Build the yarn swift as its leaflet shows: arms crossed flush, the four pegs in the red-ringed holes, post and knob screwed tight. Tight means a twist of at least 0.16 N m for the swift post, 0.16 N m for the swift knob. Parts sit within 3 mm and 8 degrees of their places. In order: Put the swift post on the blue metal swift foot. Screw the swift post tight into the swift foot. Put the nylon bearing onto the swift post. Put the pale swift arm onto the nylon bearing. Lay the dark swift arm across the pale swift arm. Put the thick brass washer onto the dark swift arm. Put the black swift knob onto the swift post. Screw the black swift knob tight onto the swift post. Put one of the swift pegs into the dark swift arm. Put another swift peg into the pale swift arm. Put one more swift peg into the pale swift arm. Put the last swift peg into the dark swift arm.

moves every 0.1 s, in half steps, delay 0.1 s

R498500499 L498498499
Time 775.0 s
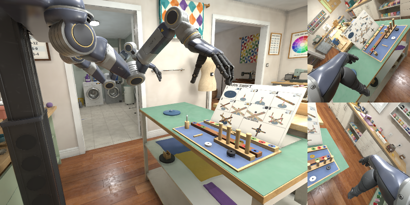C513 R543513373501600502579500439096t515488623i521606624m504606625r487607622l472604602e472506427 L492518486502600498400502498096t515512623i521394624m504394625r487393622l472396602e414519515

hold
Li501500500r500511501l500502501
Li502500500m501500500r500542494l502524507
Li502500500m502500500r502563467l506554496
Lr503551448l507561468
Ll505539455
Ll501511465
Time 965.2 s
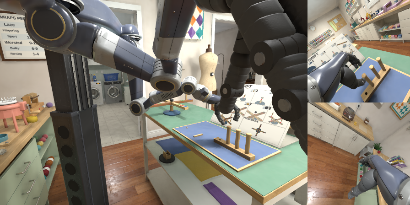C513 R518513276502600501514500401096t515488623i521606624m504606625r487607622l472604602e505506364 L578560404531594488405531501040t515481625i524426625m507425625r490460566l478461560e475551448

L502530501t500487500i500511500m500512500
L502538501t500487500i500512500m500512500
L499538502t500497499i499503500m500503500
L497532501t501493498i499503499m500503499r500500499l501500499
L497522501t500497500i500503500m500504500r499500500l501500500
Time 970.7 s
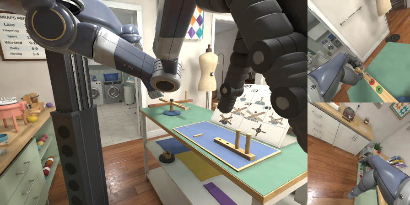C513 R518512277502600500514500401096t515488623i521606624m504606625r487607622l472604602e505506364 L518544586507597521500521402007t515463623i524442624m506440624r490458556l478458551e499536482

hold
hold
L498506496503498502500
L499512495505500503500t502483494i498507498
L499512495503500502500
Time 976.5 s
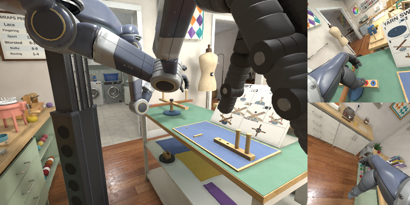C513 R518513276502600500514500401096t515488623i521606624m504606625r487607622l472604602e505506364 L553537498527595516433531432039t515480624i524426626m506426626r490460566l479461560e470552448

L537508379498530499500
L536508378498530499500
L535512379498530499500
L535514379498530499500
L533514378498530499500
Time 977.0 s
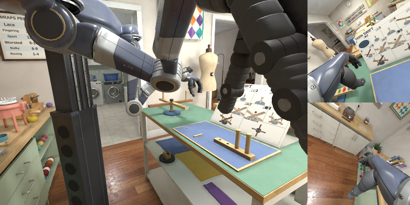C513 R518513276502600500514500401096t515488623i521606624m504606625r487607622l472604602e505506364 L563540465531595507417531453039t515480624i524426626m506426626r490460566l479461560e467552448

L532514380498530499500
L532516380497530498500
L530516379497530498500
L530516379498532499500
L531514377498532499500
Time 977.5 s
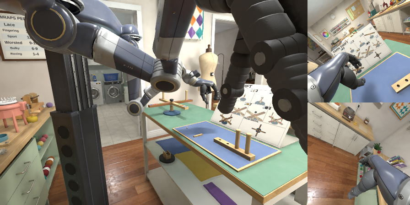C513 R518513276502600500514500401096t515488623i521606624m504606625r487607622l472604602e505506364 L573545431532595497408531477039t515480624i524426626m506426626r490460566l479461560e474551448

L531516377498530499500e549494496
L531518382498528499500
L528528394498528499500
L523538407497526498500
L514552443
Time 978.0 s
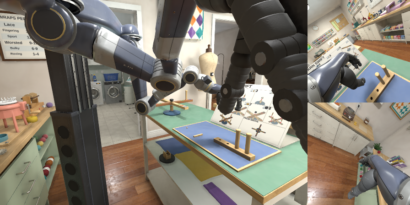C513 R518513276502600500514500401096t515488623i521606624m504606625r487607622l472604602e505506364 L582551399530594487405531503039t515480624i524426626m506426626r490460566l479461560e485549446

L504556477498504499500
L498538496
hold
hold
hold
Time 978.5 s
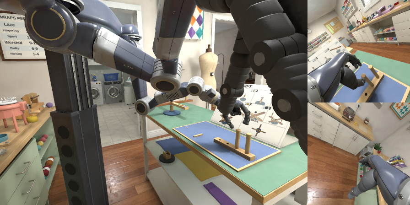C513 R518513276502600500514500401096t515488623i521606624m504606625r487607622l472604602e505506364 L583560393530594485405531507039t515480624i524426626m506426626r490460566l479461560e483550446

hold
hold
L499498502
L500498504
hold
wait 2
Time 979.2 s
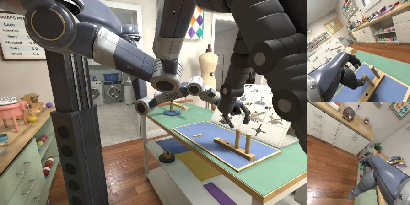C513 R518513276502600501514500401096t515488623i521606624m504606625r487607622l472604602e505506364 L583560394530594485405531507039t515480624i524426626m506426626r490460566l479461560e483550446

L498514499501500498500t500491500i500509500m500509500
L499530497t500488500i500513500m500513500
L498540499t500488500i500513500m500513500
L499540502t500491500i500506500m500506500
L499532502t500497500i500505500m500505500
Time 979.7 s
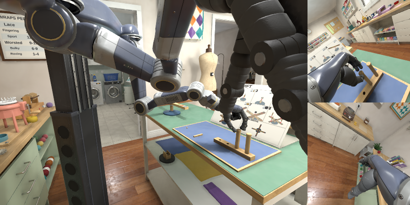C513 R518513276502600501514500401096t515488623i521606624m504606625r487607622l472604602e505506364 L583567394531594486405532507015t515469624i524439626m506439626r490460566l479461560e481550447

L497522501t500500499i500502499m500502499
L497512501t501494498i499506498m500505498r500500499l500499499
Lt502486495i498507497m500507496r500500497l501500497
Lt502482494i498508497m500508496
Lt502482493r500500497l501500497
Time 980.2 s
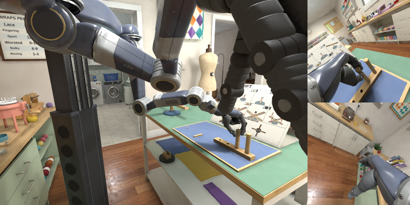C513 R518513276502600501514500401096t515488623i521606624m504606625r487607622l472604602e505506364 L583571394531594486405532507009t515466624i523442625m506442625r490460564l479461558e480551447

Lt502482493i499509497m499508496r500500497l501500497
L500494500t502482494
L500488500r500500497l500500498
L498478499t501483494i498508497r500500497l500500498
L497468501t501485495m500508497l500500498
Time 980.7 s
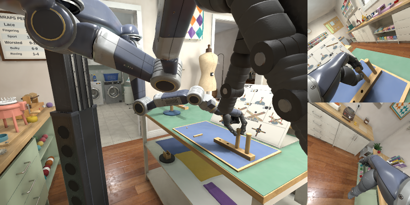C513 R518513276502600501514500401096t515488623i521606624m504606625r487607622l472604602e505506364 L583569394531594486405532507008t515465623i524442625m505442625r490460559l479461554e480550447

L498450503t501486495i498507498m500507497r500499498l500499498
L496436511500498500500i499506498
L489434544500490500500t501487496r499499498l500499499
L478440579500480500500t500488496m500506497r499499499l500499499
L469454607501472503500i499505498
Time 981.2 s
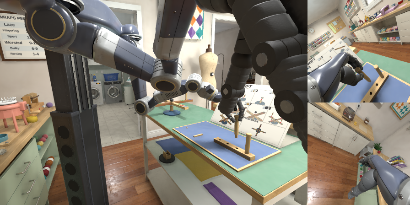C513 R519513276502600501514500401096t515488623i521606624m504606625r487607622l472604602e505506364 L581554403532594488405532500008t515465624i524443625m506442625r490459557l479460552e480550447

L466466623501470503500t500488496m500506498r500499499l500499499
L465472630499468502500r500499499l500499499
L465472630499468502500r500498499
L465474630501468503500
L465476630501468503500
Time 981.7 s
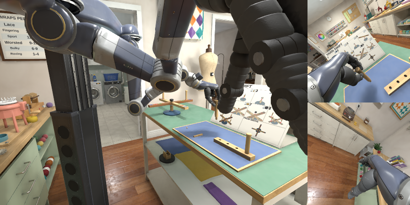C513 R518513276502600501514500401096t515488623i521606624m504606625r487607622l472604602e505506364 L572546437533594497409530472008t515465624i524443625m506442625r490457556l478458551e470551449

L465476630502466501500
L463480629502466501500
L463482629500466504500
L463484629499464506500
L463486629499462506500
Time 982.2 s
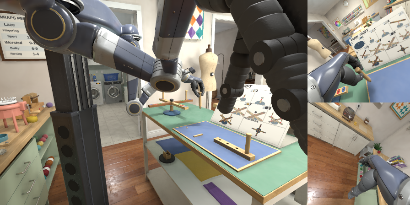C513 R518513276502600501514500401096t515488623i521606624m504606625r487607622l472604602e505506364 L562540473529595506422528444008t515465624i524443625m506442625r490457556l478458551e469552448

L461490628499462506500
L460492629499462506500t500489497i499504499
L460494629499462506500
L462496623499464509500
L464500611500466507500t500490496m500505497
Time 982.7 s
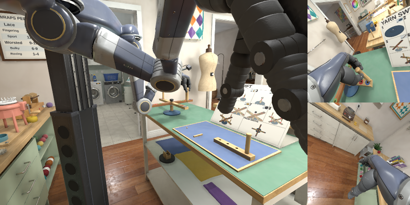C513 R518513276502600500514500401096t515488623i521606624m504606625r487607622l472604602e505506364 L552539508520597513444522420008t515465624i524443625m506442625r490457556l478458551e481550452

L476516574501478503500t500490497
L487532534500490500500t499491497m500505498
L493524508t500490496
Lt500489496
L499500497502500501500
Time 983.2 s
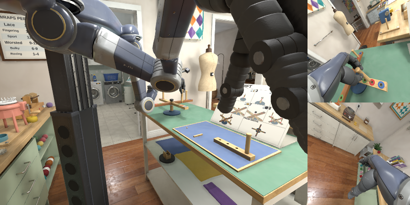C513 R518512276502600500514500401096t515488623i521606624m504606625r487607622l472604602e505506364 L548543518517598514453521414008t514465623i524443625m506442625r490457556l478458551e481550452

Lt500488496i499505498m500506497
Lm500507497
hold
Lt501487496
L497498498i499505498
Lt501486495
L497498498
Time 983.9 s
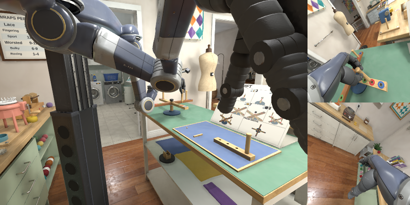C513 R518513276502600500514500401096t515488623i521606624m504606625r487607622l472604602e505506364 L548544518516598515453521414008t514465623i524443625m506442625r490457556l478458551e481550452

hold
hold
L497506498504500498500
L494514494507500495500
L494514494506500497500
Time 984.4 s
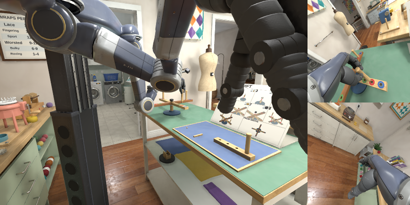C513 R519513276502600500514500401096t515488623i521606624m504606625r487607622l472604602e505506364 L548545518517597517453523415007t514465623i524443625m506442625r490457556l478458551e477551451

L497512498
L498510499
L498508499
L498508499
L497508501
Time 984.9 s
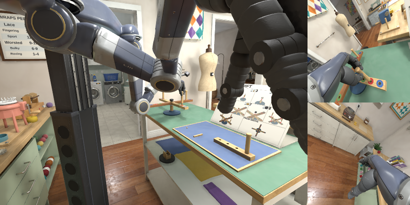C513 R519513276502600500514500401096t515488623i521606624m504606625r487607622l472604602e505506364 L548548517518597519453525415007t514465623i524443625m506442625r490457556l478458551e474551449

L497510501
L497510501
hold
hold
Lt501487496i498506498
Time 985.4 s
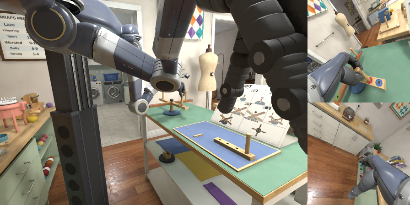C513 R518513276502600500514500401096t515488623i521606624m504606625r487607622l472604602e505506364 L548550517518597518453525415007t514465623i524443625m506442625r490457556l478458551e473551449

hold
L497500498
L497504498
L497508498502500501500
L497510498t501488496i499505498
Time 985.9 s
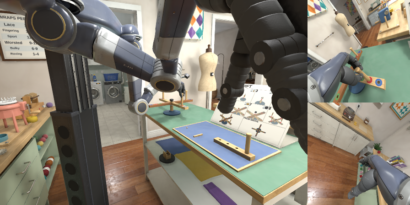C513 R518513276502600500514500401096t515488623i521606624m504606625r487607622l472604602e505506364 L548551517518597519453525415008t514465624i523443625m506442625r490457556l478458551e472551449

L498508499
Lt501489496
hold
hold
Lt500494499i500502500m500503499
Lt500499500i500499500m500499500
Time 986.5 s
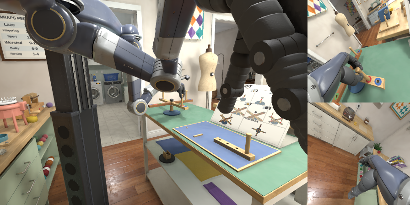C513 R518513276502600500514500401096t515488623i521606624m504606625r487607622l472604602e505506364 L548553517518597519453525416008t514465623i523443624m506442625r490457556l478458551e471551448

Lt500501500i500498500m500498500
Lt500502500i500497500m500497500
Lt500504500i500497500m500497500
Lt500509500i500492500m500491500r500501502l500501501
Lt500512500i500487500m500487500r500504504l501502505
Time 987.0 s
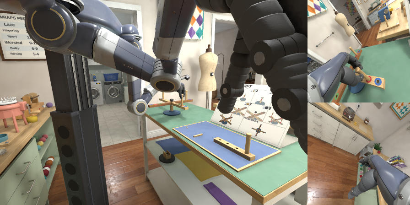C513 R518513276502600500514500401096t515488623i521606624m504606625r487607622l472604602e505506364 L548553517518597519453525416015t514469624i524439625m506438625r490457556l478458551e471551448

Lt501510500r500501505l500501504
Li500493500r500501503l501502504
Lm501498500r500499504l501501504
Ll501501504
Lr500499503
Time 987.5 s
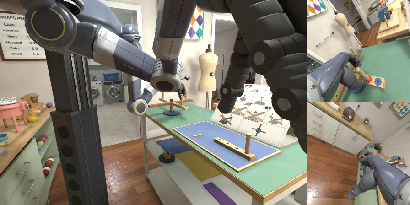C513 R518513276502600500514500401096t515488623i521606624m504606625r487607622l472604602e505506364 L548553517518597519453525416039t515480624i524426625m506425625r490459562l479461557e471551448

Lr500500502
Ll500500501
L498482499r500501501
L498454496r500501501
L503434479501508498500
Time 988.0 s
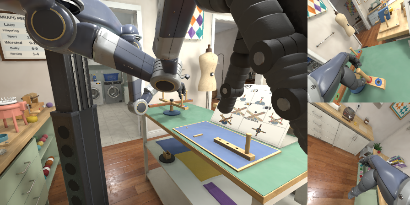C513 R518513276502600500514500401096t515488623i521606624m504606625r487607622l472604602e505506364 L548548517518597519453525416040t515480624i524426625m507425625r490459565l479461559e474551449

L514430448501520498500
L523446416501532498500
L531470389501542498500
L534488377502548497500
L534494372502550497500
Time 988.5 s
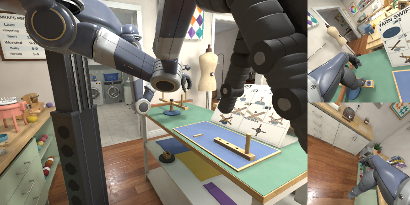C513 R518513276502600500514500401096t515488623i521606624m504606625r487607622l472604602e505506364 L556537493525596514430528435040t515480624i524426625m507425625r490460566l479461560e474551449

L534498372502550497500
L537500371502548497500
L536504373501548498500
L536506373501546498500
L536508373502542497500
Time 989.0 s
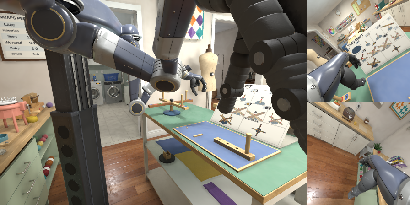C513 R518513276502600500514500401096t515488623i521606624m504606625r487607622l472604602e505506364 L566537458531595504409531473040t515480624i524426625m507425625r490460566l479461560e471551449

L534512372502540497500
L533518374502538497500
L535520375502538497500
L535522375499538497500e536496502
L535524375499538497500
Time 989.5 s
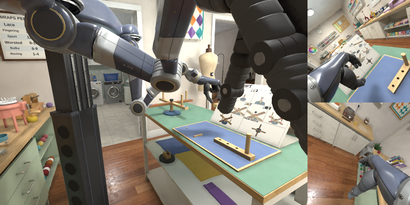C513 R518513276502600500514500401096t515488623i521606624m504606625r487607622l472604602e505506364 L576542422533594494406533508040t515480624i524426625m507425625r490460566l479461560e477551448

L536524378502536497500
L535522375502538497500
L532528380502536497500
L530538391499534497500
L523550419499526497500
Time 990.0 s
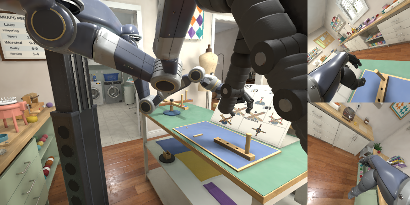C513 R518513276502600500514500401096t515488623i521606624m504606625r487607622l472604602e505506364 L586551389531594485415534540040t515480624i524426625m507425625r490460566l479461560e490548446

L511560460
L502550489
L499524502498500499500
hold
L501500503
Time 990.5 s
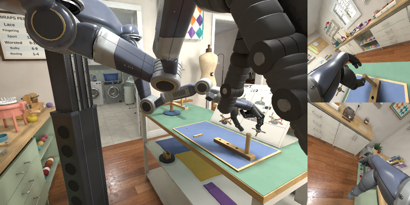C513 R518513276502600500514500401096t515488623i521606624m504606625r487607622l472604602e505506364 L588560383531594483418535545040t515480624i524426625m507425625r490460566l479461560e490548445

hold
L499508502t500493500i500507500m500508500
L501522503t500489500i500511500m500512500
L501534503502500501500t500490500i500511500m500512500
L501538503t500490500i500510500m500510500
